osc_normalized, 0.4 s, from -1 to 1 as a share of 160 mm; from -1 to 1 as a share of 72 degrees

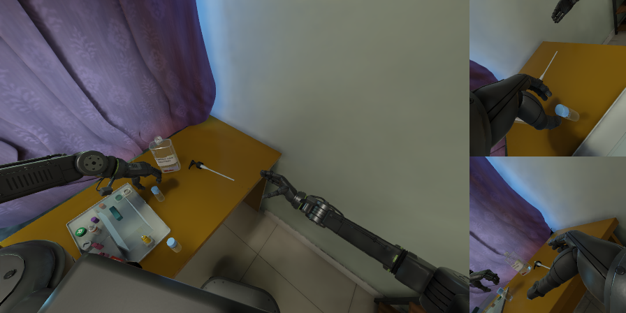R 470 -1 874, -19 98 -4, 98 19 4, 81, tips 13 -11 103, 17 89 104, 3 89 105, -11 90 102, -23 88 86. L 369 399 871, 0 1 -100, -76 65 0, 40, tips 13 -13 104, 19 -66 105, 6 -65 105, -8 -34 55, -18 -33 50. Base. Head 14 49. Camera 128 21 1396, 64 16 -75, 25 -97 0

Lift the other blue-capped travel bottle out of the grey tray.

[0.000, 0.000, 0.000, 0.000, 0.000, 0.000, -1.00, 0.000, 0.000, 0.000, 0.000, 0.000, 0.000, 0.000, 0.000, 0.000, 0.000, 0.000, 0.000, 0.000, 0.000, 0.000, 0.012, 0.008, -0.218, -0.002, 0.002, 0.008, 0.00, 0.000, 0.000, 0.000, 0.000, 0.000, 0.000, 0.000, 0.000, 0.000, 0.000, 0.000, 0.000, 0.000, 0.000, 0.000, 0.000, 0.000, 0.000, 0.000, 0.000]
